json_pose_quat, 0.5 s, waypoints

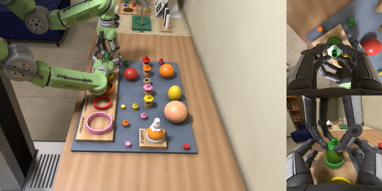R 412 205 944, 9 99 -10, 100 -9 1, 100, tips 19 -58 147, 18 58 147, -18 57 147, -18 -57 148. L 413 210 961, 1 0 -100, 84 -54 1, 17, tips 19 16 145, 18 -17 146, -18 -17 145, -18 17 145. Base. Camera 519 -843 1604, 6 76 -65, 100 -3 6
{"right": {"position": [0.412, 0.205, 0.944], "rotation": [0.451, -0.546, -0.502, -0.496], "gripper": 0.100, "thumb": [0.019, -0.058, 0.147], "index": [0.018, 0.058, 0.147], "middle": [-0.018, 0.057, 0.147], "ring": [-0.018, -0.057, 0.148]}, "left": {"position": [0.413, 0.210, 0.961], "rotation": [0.003, 0.878, 0.479, 0.001], "gripper": 0.017, "thumb": [0.019, 0.016, 0.145], "index": [0.018, -0.017, 0.146], "middle": [-0.018, -0.017, 0.145], "ring": [-0.018, 0.017, 0.145]}, "base": [0.000, 0.000, 0.000]}

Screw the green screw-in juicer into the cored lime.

{"right": {"position": [0.410, 0.189, 0.948], "gripper": 0.101, "index": [0.018, 0.059, 0.146], "middle": [-0.018, 0.059, 0.147], "ring": [-0.018, -0.057, 0.147]}, "left": {"gripper": 0.020, "thumb": [0.019, 0.019, 0.146], "index": [0.018, -0.019, 0.146], "middle": [-0.018, -0.018, 0.146], "ring": [-0.018, 0.018, 0.146]}}
